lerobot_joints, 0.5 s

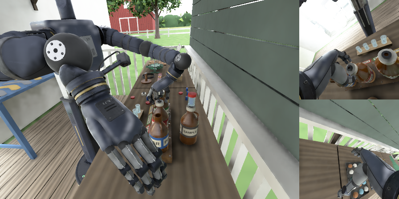R joints 91 65 -90 85 66 -62 44, 631 -441 347, 0 0 -100, 95 -30 0, 96, tips 15 -26 115, 21 120 115, 4 120 116, -13 121 113, -28 116 93. L joints 74 -1 -75 40 103 -101 -110, 539 -19 235, 0 -1 -100, 89 46 -1, 50, tips 15 -14 124, 24 -79 125, 6 -79 125, -10 -41 62, -22 -40 57. Torso joints 784. Base. Camera 753 -597 583, -37 80 -48, 92 39 -6
{"right_j1.pos": 91.3, "right_j2.pos": 64.7, "right_j3.pos": -90.4, "right_j4.pos": 85.5, "right_j5.pos": 65.7, "right_j6.pos": -62.3, "right_j7.pos": 44.4, "right_grip.pos": 100, "right_thumb_x.pos": 14.7, "right_thumb_y.pos": -25.9, "right_thumb_z.pos": 115.0, "right_index_x.pos": 21.2, "right_index_y.pos": 120.1, "right_index_z.pos": 115.0, "right_middle_x.pos": 3.9, "right_middle_y.pos": 120.2, "right_middle_z.pos": 116.5, "right_ring_x.pos": -12.6, "right_ring_y.pos": 121.0, "right_ring_z.pos": 112.9, "right_little_x.pos": -28.1, "right_little_y.pos": 116.0, "right_little_z.pos": 93.3, "left_j1.pos": 74.3, "left_j2.pos": -0.8, "left_j3.pos": -75.0, "left_j4.pos": 40.4, "left_j5.pos": 103.3, "left_j6.pos": -101.4, "left_j7.pos": -110.4, "left_grip.pos": 52, "left_thumb_x.pos": 14.8, "left_thumb_y.pos": -14.4, "left_thumb_z.pos": 124.3, "left_index_x.pos": 24.0, "left_index_y.pos": -79.2, "left_index_z.pos": 125.1, "left_middle_x.pos": 6.5, "left_middle_y.pos": -78.7, "left_middle_z.pos": 125.1, "left_ring_x.pos": -10.0, "left_ring_y.pos": -40.7, "left_ring_z.pos": 62.3, "left_little_x.pos": -21.5, "left_little_y.pos": -39.7, "left_little_z.pos": 56.6, "t1.pos": 783.8, "forward.pos": 0.0, "left.pos": 0.0, "turn_left.pos": 0.0}

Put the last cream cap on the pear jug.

{"right_j1.pos": 91.3, "right_j2.pos": 64.7, "right_j3.pos": -90.4, "right_j4.pos": 85.6, "right_j5.pos": 65.6, "right_j6.pos": -62.4, "right_j7.pos": 44.5, "right_grip.pos": 100, "right_thumb_x.pos": 14.7, "right_thumb_y.pos": -26.1, "right_thumb_z.pos": 114.9, "right_index_x.pos": 21.1, "right_index_y.pos": 120.1, "right_index_z.pos": 115.0, "right_middle_x.pos": 3.9, "right_middle_y.pos": 120.2, "right_middle_z.pos": 116.4, "right_ring_x.pos": -12.6, "right_ring_y.pos": 121.2, "right_ring_z.pos": 112.9, "right_little_x.pos": -28.3, "right_little_y.pos": 117.4, "right_little_z.pos": 92.5, "left_j1.pos": 74.4, "left_j2.pos": 16.6, "left_j3.pos": -71.6, "left_j4.pos": 69.4, "left_j5.pos": 108.5, "left_j6.pos": -99.4, "left_j7.pos": -91.4, "left_grip.pos": 54, "left_thumb_x.pos": 14.8, "left_thumb_y.pos": -13.4, "left_thumb_z.pos": 124.3, "left_index_x.pos": 24.0, "left_index_y.pos": -79.7, "left_index_z.pos": 125.1, "left_middle_x.pos": 6.7, "left_middle_y.pos": -79.1, "left_middle_z.pos": 125.1, "left_ring_x.pos": -10.0, "left_ring_y.pos": -40.7, "left_ring_z.pos": 65.3, "left_little_x.pos": -21.5, "left_little_y.pos": -39.7, "left_little_z.pos": 58.6, "t1.pos": 784.1, "forward.pos": 0.0, "left.pos": 0.0, "turn_left.pos": 0.0}
